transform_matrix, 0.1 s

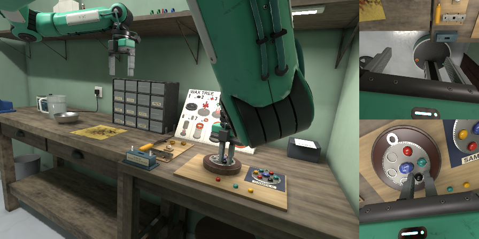R 614 -140 55, 1 0 -100, 0 -100 0, 20. L 477 278 328, 0 0 -100, 0 -100 0, 110. Base. Camera 5 -398 318, 77 60 -20, 62 -78 7
right matrix: 1.000 0.003 0.007 0.614 0.003 -1.000 0.001 -0.140 0.007 -0.001 -1.000 0.055; gripper: 0.020
left matrix: 1.000 -0.001 -0.002 0.477 -0.001 -1.000 -0.002 0.278 -0.002 0.002 -1.000 0.328; gripper: 0.110
base: 0.000 0.000 0.000

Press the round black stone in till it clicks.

right matrix: 1.000 0.002 0.006 0.614 0.002 -1.000 0.002 -0.140 0.006 -0.002 -1.000 0.071
left matrix: 1.000 0.000 -0.001 0.477 0.000 -1.000 -0.002 0.278 -0.001 0.002 -1.000 0.328
